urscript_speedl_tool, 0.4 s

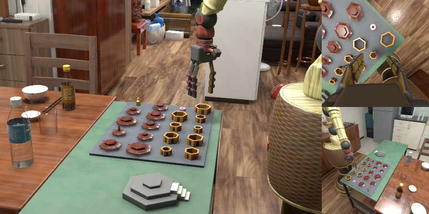R 170 517 1505, 0 100 -2, 85 1 53, 76. Base. Camera 649, 1 37 93, 100 -2 0

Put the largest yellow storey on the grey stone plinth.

speedl(in_tool([0.117, 0.125, 0.103, 0.00, -0.01, 0.34]), a=5)
rq_move(108)
set_base([0.000, 0.000, 0.000])
